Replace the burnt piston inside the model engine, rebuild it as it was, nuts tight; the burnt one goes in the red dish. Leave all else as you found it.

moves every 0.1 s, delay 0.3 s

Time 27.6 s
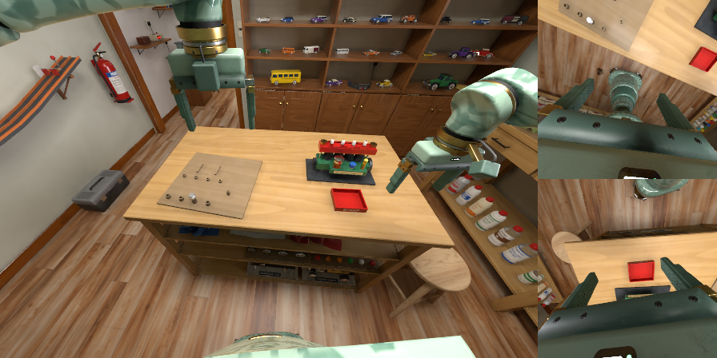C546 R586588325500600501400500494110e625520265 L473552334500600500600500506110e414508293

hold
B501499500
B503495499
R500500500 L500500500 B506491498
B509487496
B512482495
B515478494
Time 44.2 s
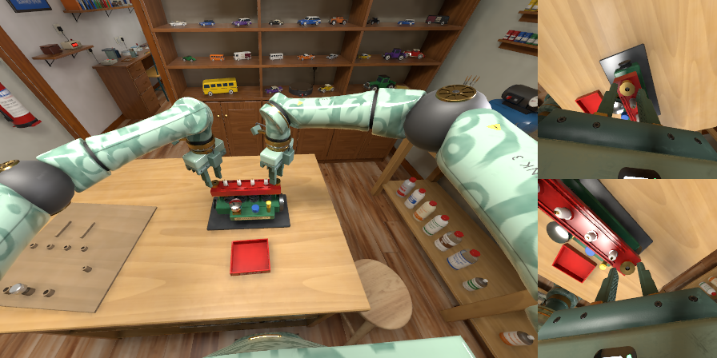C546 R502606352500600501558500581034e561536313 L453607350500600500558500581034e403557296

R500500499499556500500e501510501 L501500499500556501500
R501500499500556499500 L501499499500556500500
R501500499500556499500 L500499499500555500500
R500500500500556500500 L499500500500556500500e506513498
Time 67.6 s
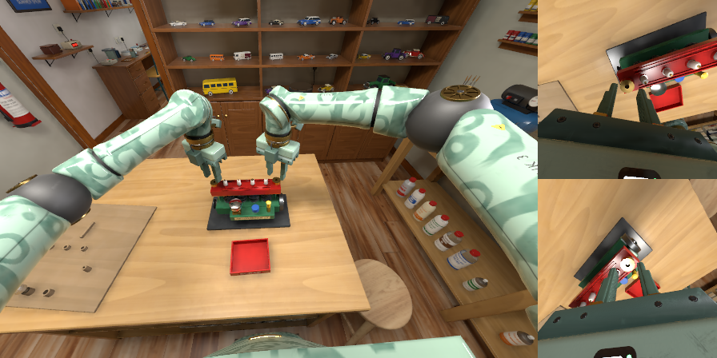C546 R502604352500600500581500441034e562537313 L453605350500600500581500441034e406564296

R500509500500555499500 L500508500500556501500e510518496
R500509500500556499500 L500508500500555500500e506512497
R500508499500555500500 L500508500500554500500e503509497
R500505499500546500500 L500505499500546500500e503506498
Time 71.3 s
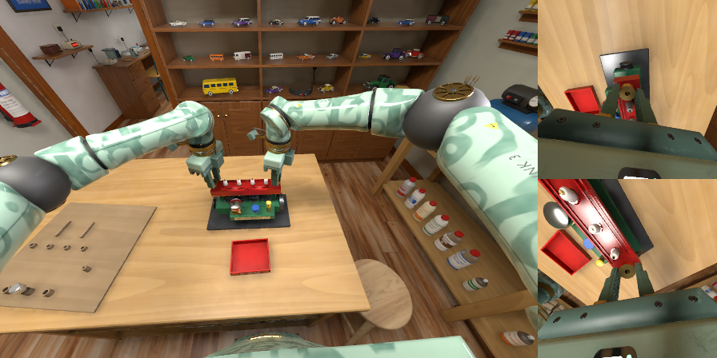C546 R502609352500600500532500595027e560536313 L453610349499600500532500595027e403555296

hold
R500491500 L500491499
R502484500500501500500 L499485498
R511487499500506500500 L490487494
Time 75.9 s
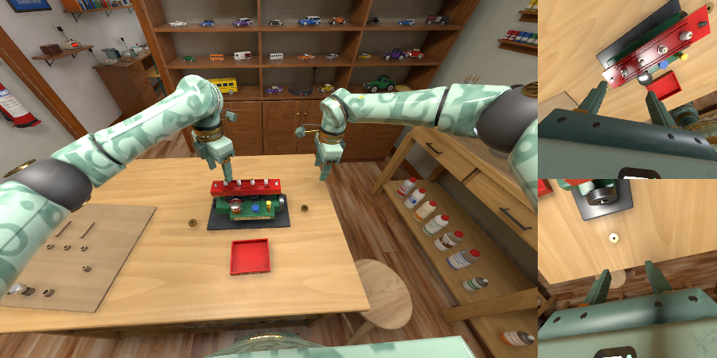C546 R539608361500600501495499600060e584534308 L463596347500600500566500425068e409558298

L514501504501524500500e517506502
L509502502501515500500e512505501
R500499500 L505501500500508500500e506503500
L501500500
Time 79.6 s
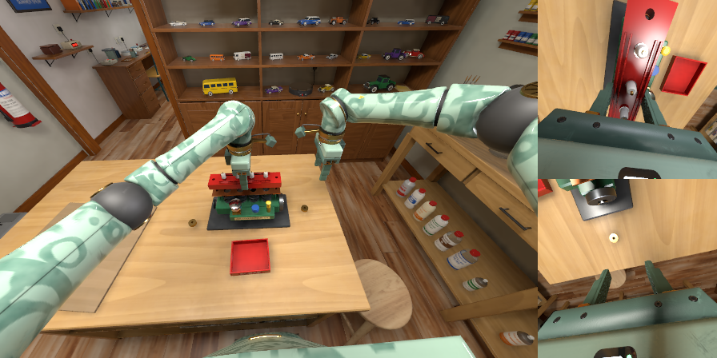C546 R539608361499600501495499600060e584534308 L477609350500600501503501400048e428572299

R454496492 L466491475e459498490
R448496490 L464496473
R446496490 L464501472
R446496491 L466506472
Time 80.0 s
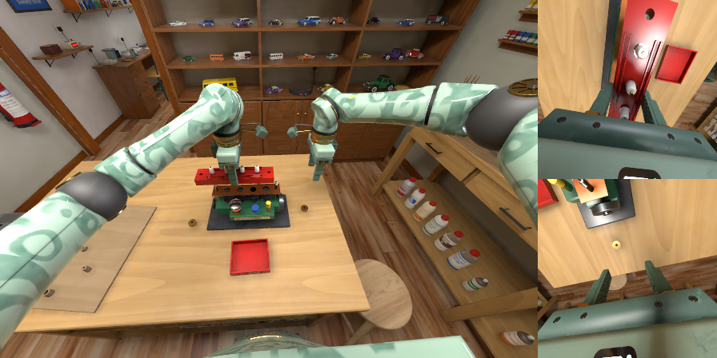C546 R531607360499600501495499600060e579533309 L470600345500600501503501400048e417566299

R446497491 L466511473
R446498491 L466515475e469515472
R448498491 L468519476e473518470
R455500491 L471523477
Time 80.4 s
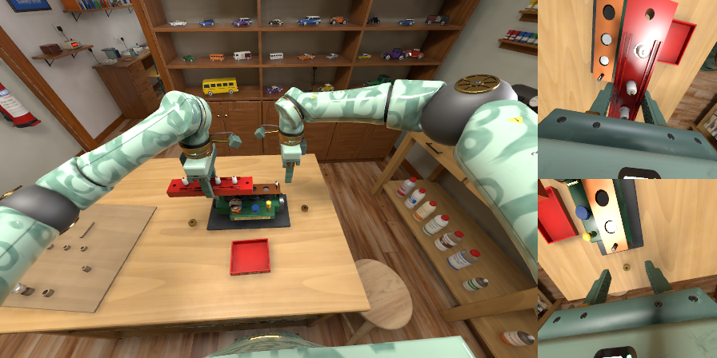C546 R508606356500600501496499600060e563534312 L455600333500600501504501400048e399567291

R463501492 L473527478
R474502496 L476530481
R483503497 L479533484
R493502498 L483536487e496526471
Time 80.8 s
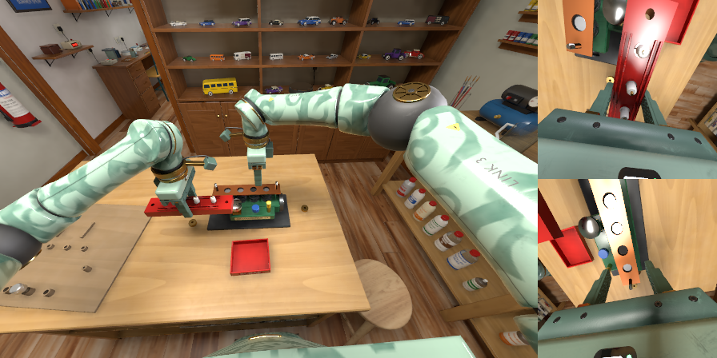C546 R485606352500600500495500600060e544536312 L441610323500600500504500400048e387575279

L487537489e500526473
R501500500 L491537492
L494534495
L497531496
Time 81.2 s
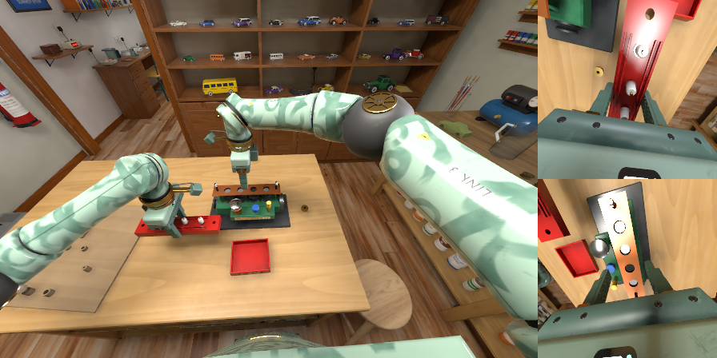C546 R477607351500600501495499600060e536538310 L431625316500600500504500400048e382585265

L498527498
L500522499
L501517500
L500512499
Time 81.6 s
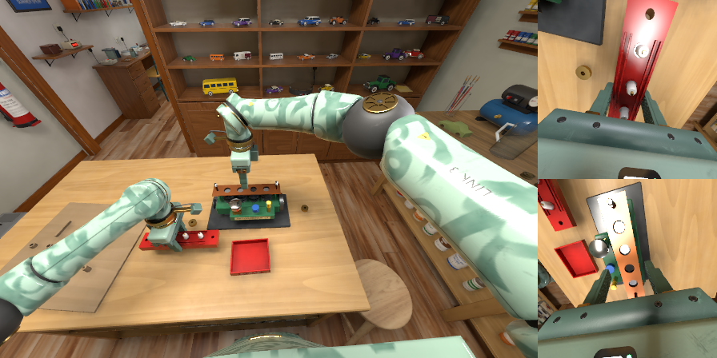C546 R477607351500600501495499600060e536538310 L428641314500600500504500400048e384593256

L500507499
R500499499 L501503500
hold
hold
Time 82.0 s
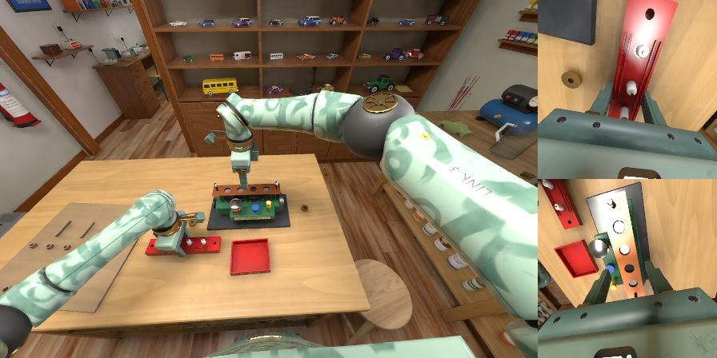C546 R477607351500600501495499600060e536538310 L428650314500600500504500400048e386597254

hold
L500500499501500500516
hold
hold
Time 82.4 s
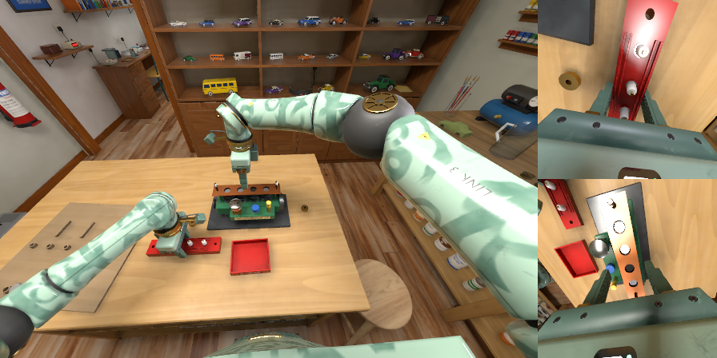C546 R477607351500600501495499600060e536538310 L428651314500600500504500400048e387598254

hold
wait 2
R500507500
R500516500
R500523500500501500500
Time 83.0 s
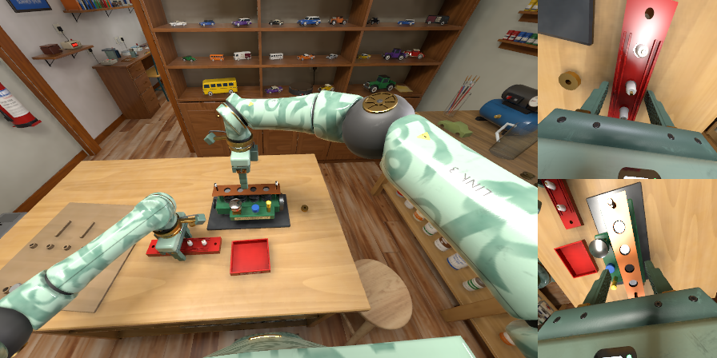C546 R477607351500600501495499600060e536538310 L428651314500600501504501400064e386598253

R501526500
R501522500500500500500
R500515499
R500507499
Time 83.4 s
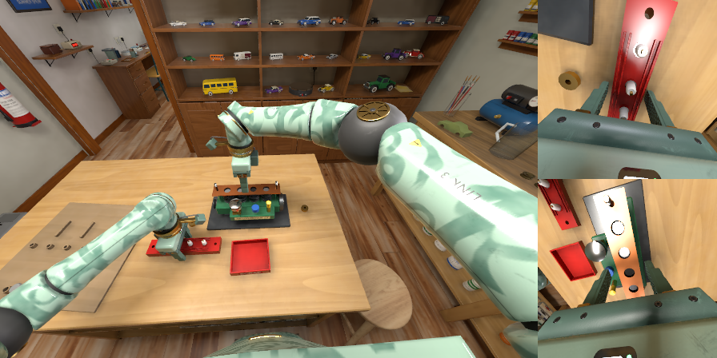C546 R477613351500600500496499600060e535542310 L428651314500600501504501400064e386598253

hold
hold
R500499500500500500460
R500499500500500500460
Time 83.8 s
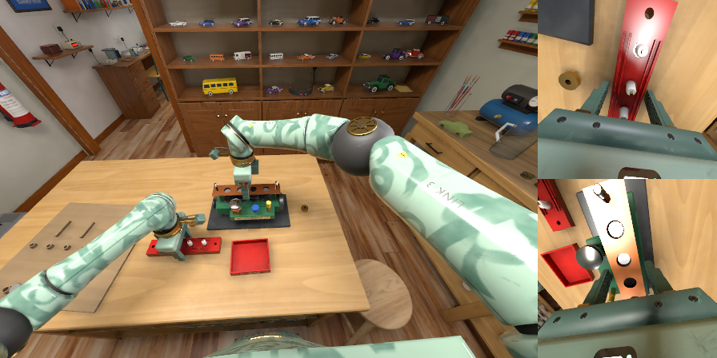C546 R477620351500600500496500600060e534547310 L428651314500600501504501400064e386598253

R500500500500500500460
R501500500500500500490
R500500500500500500490
R500500500500500500490
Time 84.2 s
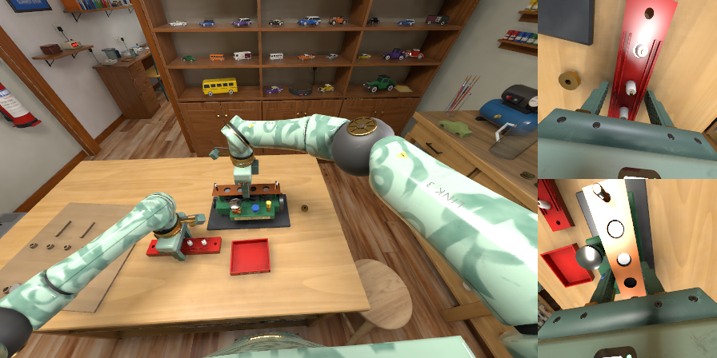C546 R477620351500600500496500600045e533547310 L428651314500600501504501400064e386598253

hold
L500500500
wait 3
R500494500 L500492500
R500487500 L500482500e497495504
R500477500 L500470500e494489508
R501469500 L502461500e491483513
R505466501 L508459504e494481521
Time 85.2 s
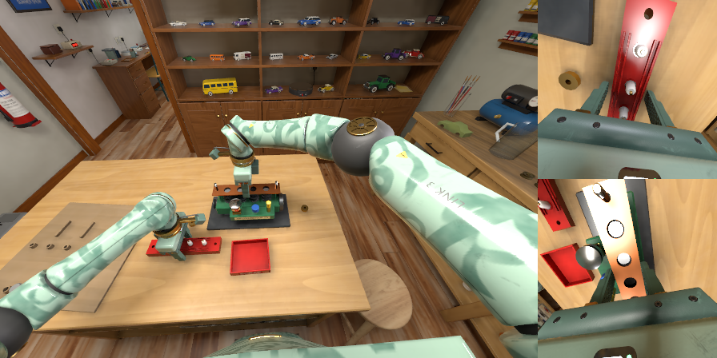C546 R477619351500600500496500600045e534546310 L428650314500600501504501400064e386597253

R511468501 L515462509499500500497e501482528
R524474501 L525466516499500500497e511484535
R538481501 L534471522499500500496e521486540
R548488501 L539475525
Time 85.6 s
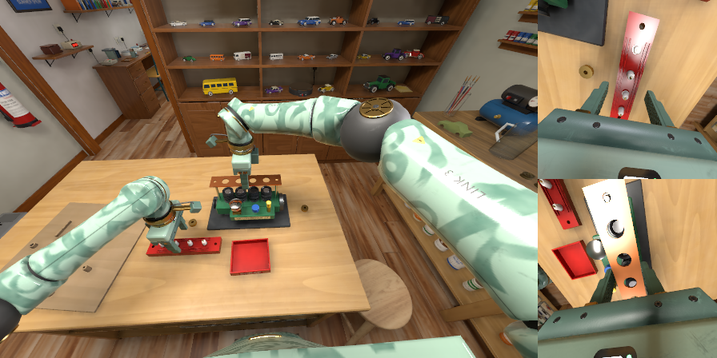C546 R478608351500600501496499600045e536539311 L429634315500600501504501400064e383591259

R552492501 L540478526500500500497
R552496501 L540481526
R552499501 L541482527501500500497
R552501501 L541483527e541490529
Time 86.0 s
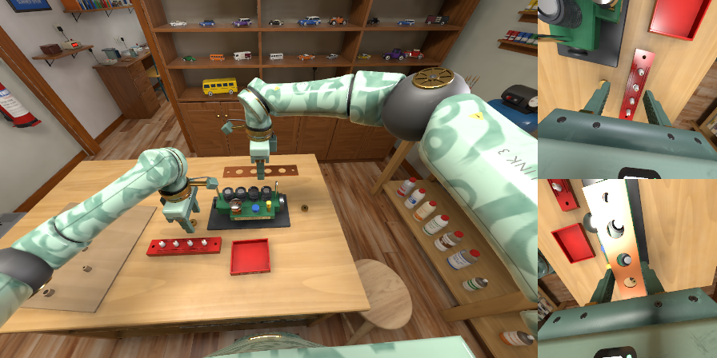C546 R492599352499600501496499600045e552531312 L443621323500600500504500400058e391584276

R550502501 L541485527e544491524
R543503500 L541487527e545489521
R533504500 L539489525e545489517
R523505500 L534492522e541492512
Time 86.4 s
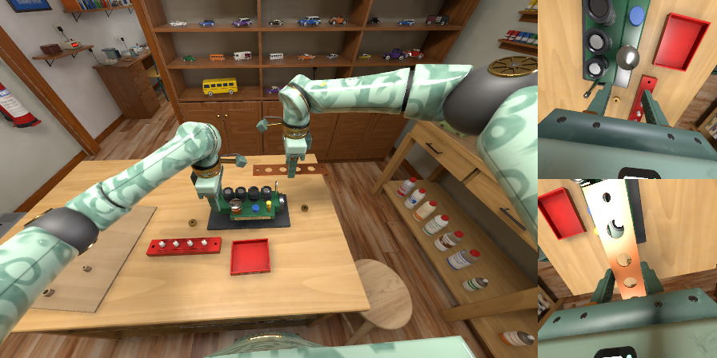C546 R515598353499600501496499600045e572528310 L460613335499600500504500400052e407578290

R514504500 L528495519
R507503500 L519499513
L512501508
L506501504
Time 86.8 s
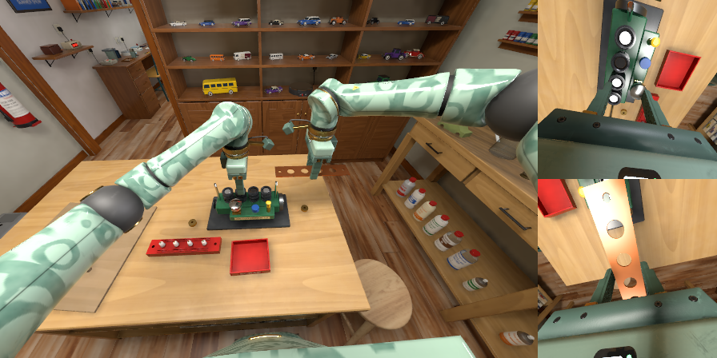C546 R530601353499600500496500600045e583528307 L477609346499600500504500400052e426573298

R499499499
hold
hold
hold
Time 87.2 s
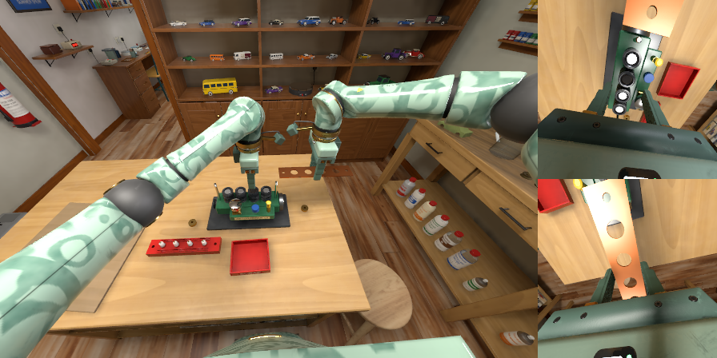C546 R532601353500600500496500600045e585529307 L483608351499600500504500400052e435571300

hold
L499506499
L499513499
L500521500
L500526500
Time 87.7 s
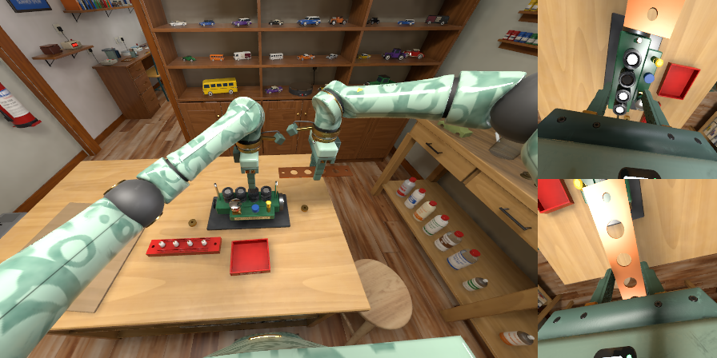C546 R532601353500600500496500600045e585529307 L483609351499600501504501400052e434571300

L500526499
L500523499
L500516500
L500511500
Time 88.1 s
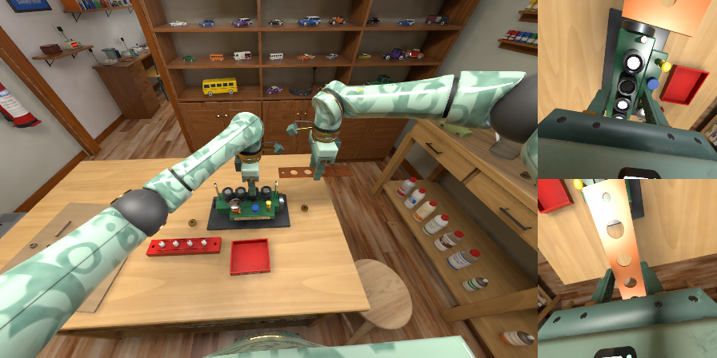C546 R532601353500600500496500600045e584529307 L483619351499600500504500400052e435576298

L500505500
L500501499
hold
L499499499500500500460
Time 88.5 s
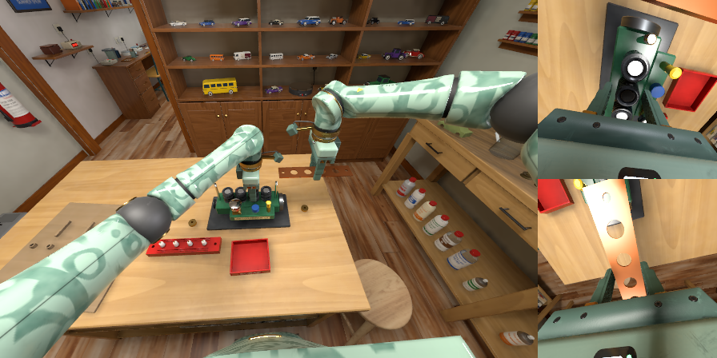C546 R532601353500600500496500600045e585529307 L483625351499600500504500400052e436580296

L500500499500500500460
L500500500500500500462
hold
hold
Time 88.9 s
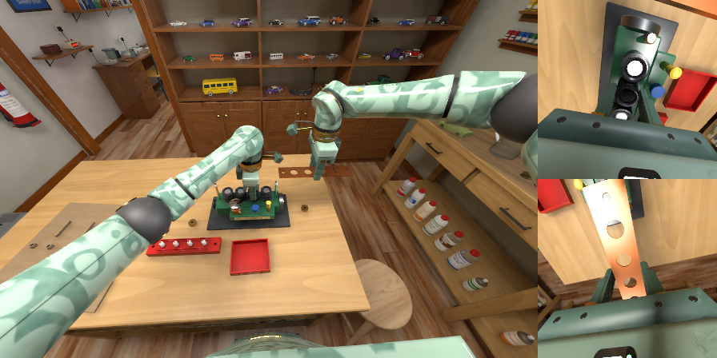C546 R532601353500600500496500600045e585529307 L483625351499600500504500400037e436580296

hold
L500493499
L500485499
L500475500
L500468500
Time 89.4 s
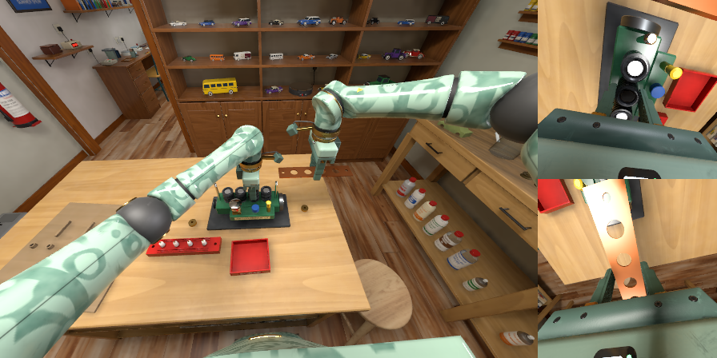C546 R532601353500600500496500600045e585529307 L483625351499600500504500400037e436580296

L498465499
L493467499
L480473498
L466480498
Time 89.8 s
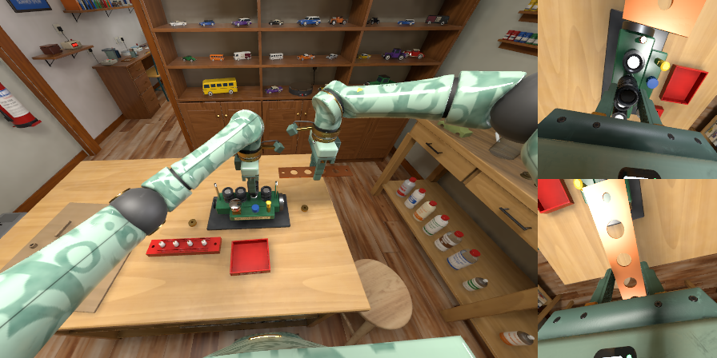C546 R532601353500600500496500600045e585529307 L483614351499600501504501400037e435576298

L457485498
L454489498
L458493498
L465495498
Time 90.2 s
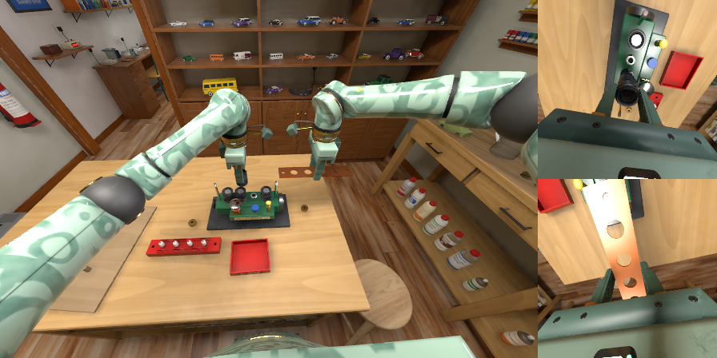C546 R532601353500600500496500600045e585529307 L472603350499600501504501400037e426569300

L476498498
L485501498
L493502499
hold
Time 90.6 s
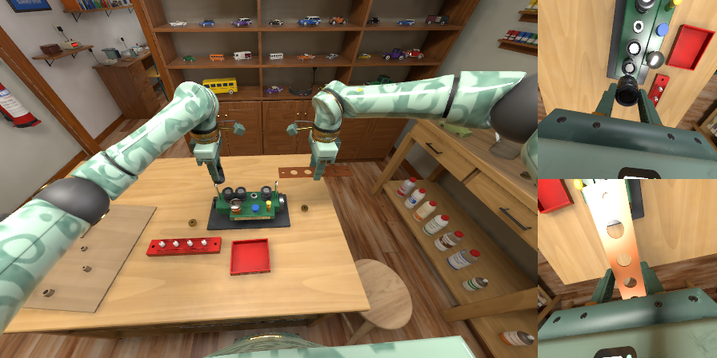C546 R532601353500600500496500600045e585529307 L456600350500600501504501400037e411568297

hold
L500499499
L500500499
L500503500
L500507500
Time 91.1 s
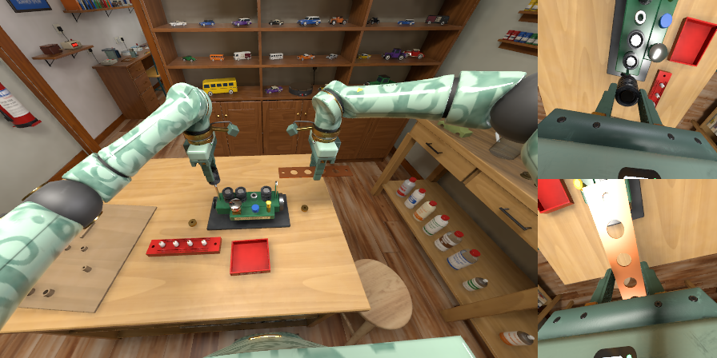C546 R532601353500600500496500600045e585529307 L453601350499600500504500400037e409568296

L500509499
L500510499
L500511499
L499512499
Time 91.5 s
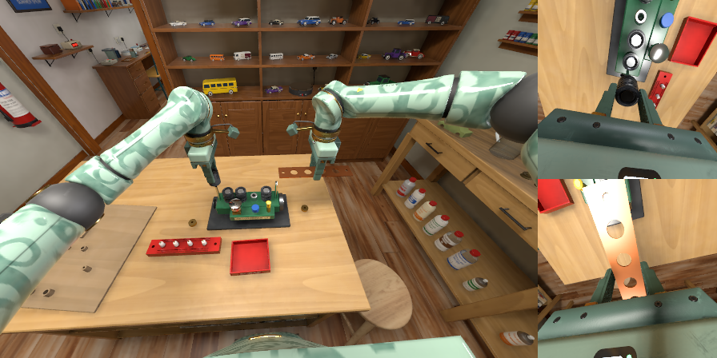C546 R532601353500600500496500600045e585529307 L453604350499600500504500400037e409569295

L499511500
L500509500
L500505499
hold
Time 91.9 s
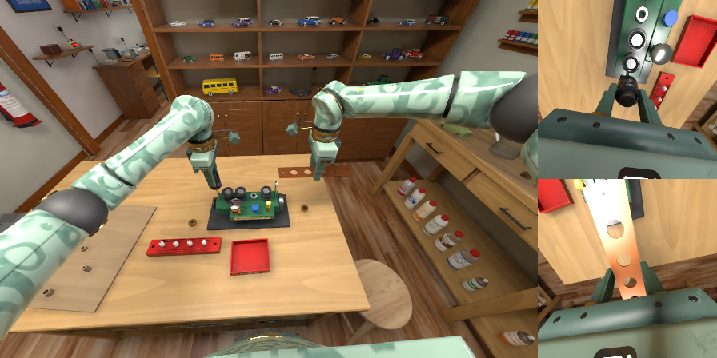C546 R532601353500600500496500600045e585529307 L453608350499600501504501400037e409572294

hold
L500494499
L500488499
L500481500
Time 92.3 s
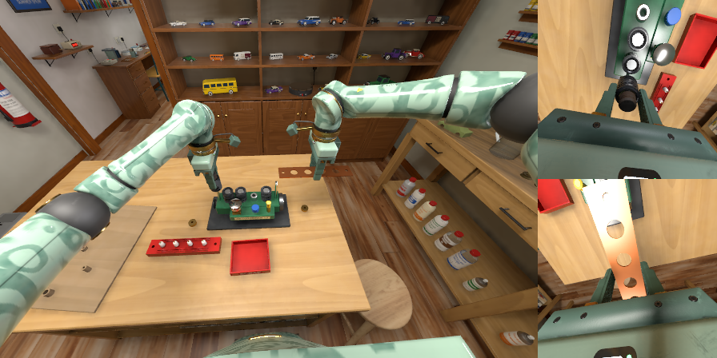C546 R532601353500600500496500600045e585529307 L453610350499600500504500400037e410574294

L502477500
L509479500
L517485500
L527494500
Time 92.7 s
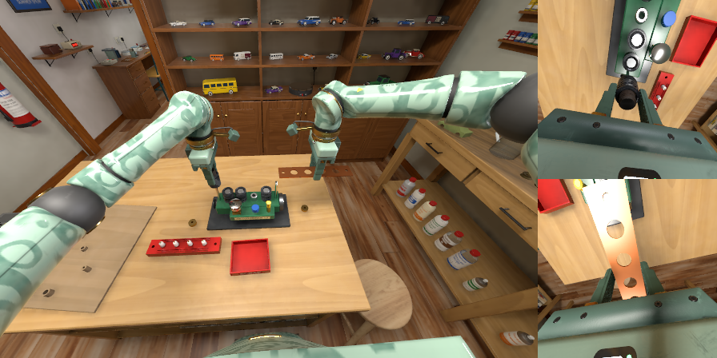C546 R532601353500600500496500600045e585529307 L453604350499600501504501400037e409570295

L534501500
L536506501e530506506
L536509501
L535513501
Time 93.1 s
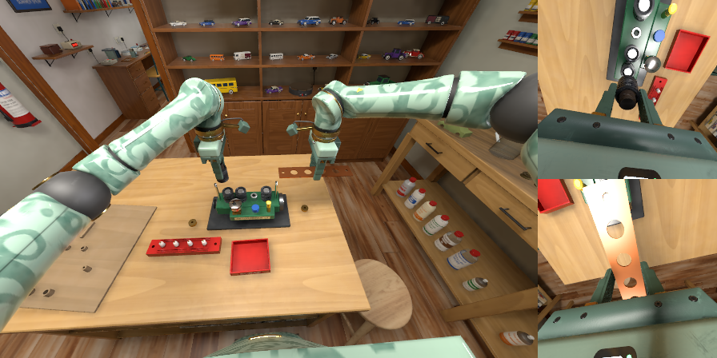C546 R532601353500600500496500600045e585529307 L462599350499600500504500400037e413565298

L533516501
L524521500
L515525500
L507527499
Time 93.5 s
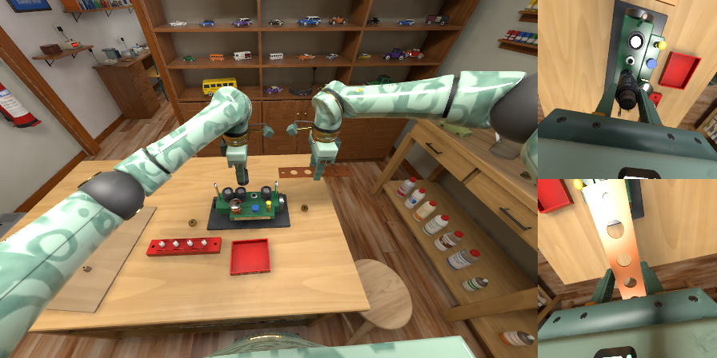C546 R532601353500600500496500600045e584529307 L477604351499600500504500400037e426567301

L502526499
L499523499
L499519500
L500514500
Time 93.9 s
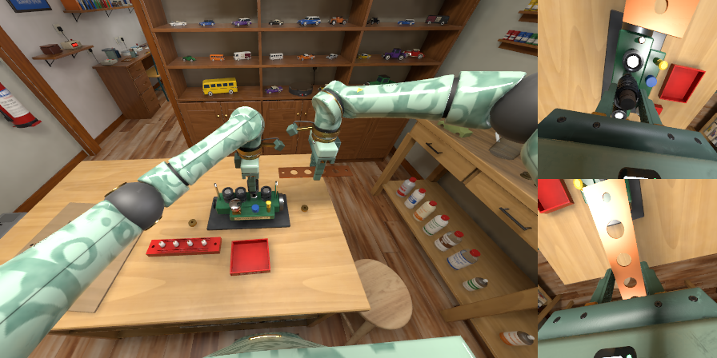C546 R532601353500600500496500600045e585529307 L483616351499600500504500400037e434573299

L500510499
L500504499
hold
hold
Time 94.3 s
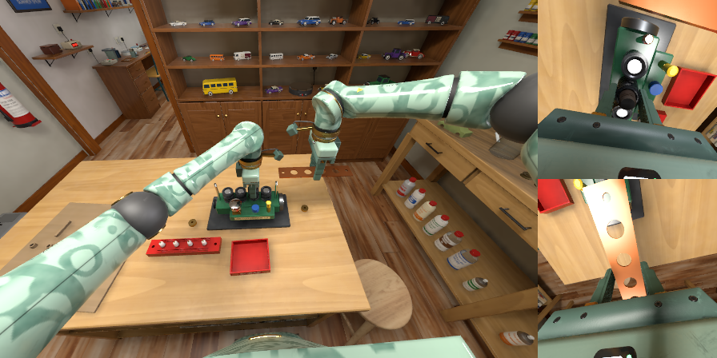C546 R532601353500600500496500600045e585529307 L483623351499600500504500400037e435577297

L500502499
L500504499
L500503499
hold
L500500500
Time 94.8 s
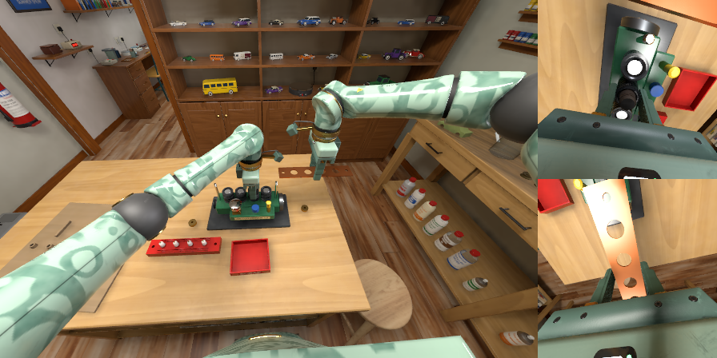C546 R532601353500600500496500600045e585529307 L483625351499600500504500400037e435578297

hold
L500500500500500500510
L500500500500500500507
hold
hold
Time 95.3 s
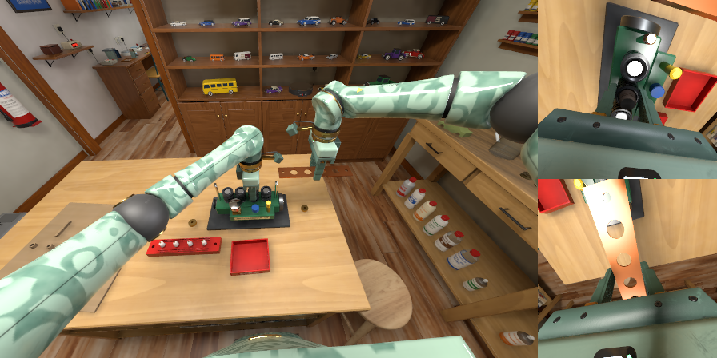C546 R532601353500600500496500600045e585529307 L483625351499600500504500400037e435578297

hold
hold
L500492499
L500485499
L500483499
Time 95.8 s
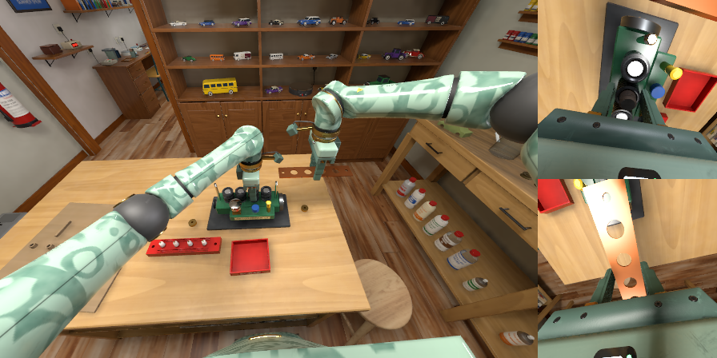C546 R532601353500600500496500600045e585529307 L483626351499600500504500400044e435578297

L500486499500500500485
hold
L500501500
hold
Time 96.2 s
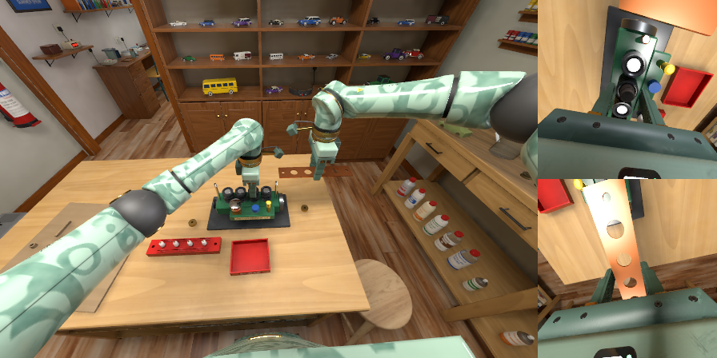C546 R532601353500600500496500600045e585529307 L483620351499600500504501400044e435576298

hold
hold
L500500499500500500471
hold
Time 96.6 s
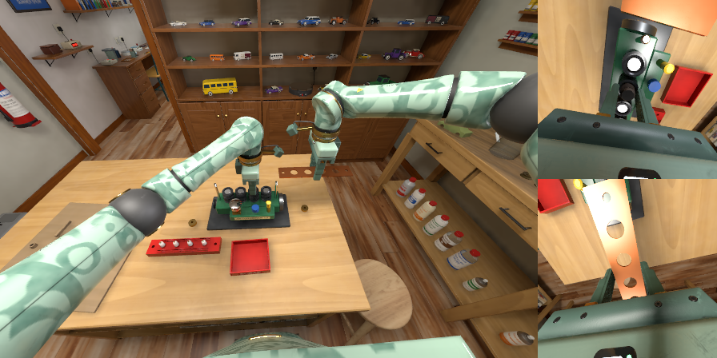C546 R532601353500600500496500600045e585529307 L483620351499600500504500400029e435576298

hold
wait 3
L500499500508500500500
L500499500516500500500e484517491
L499499499518500500500
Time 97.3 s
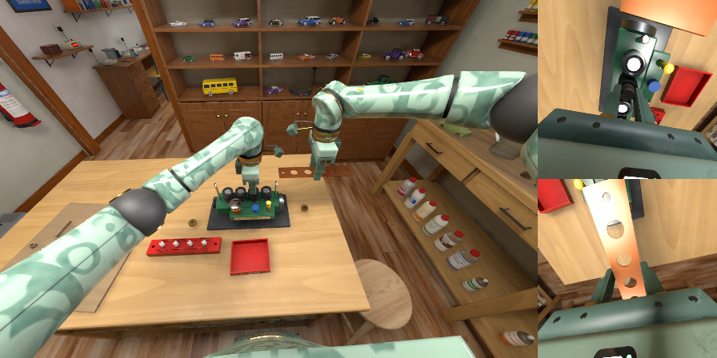C546 R532601353500600500496500600045e585529307 L483620351499600500504500400022e435576298

L499499498517500501500
L500497499
L500493500499500500500
L500489501491500499500
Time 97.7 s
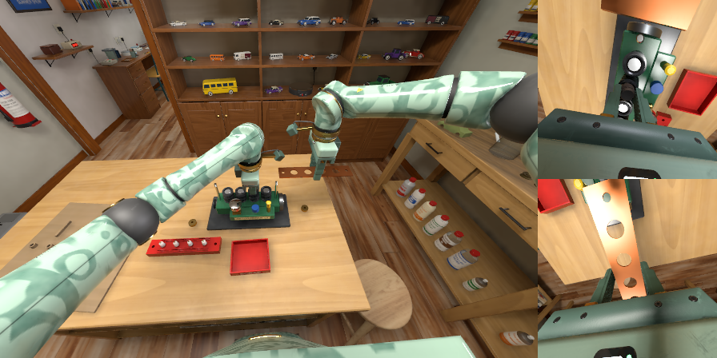C546 R532601353500600500496500600045e585529307 L483619351499598519504519402022e429581295

L500486500486500499500
L500485499484500500500
L500485500485500500500
L500482500491500500500
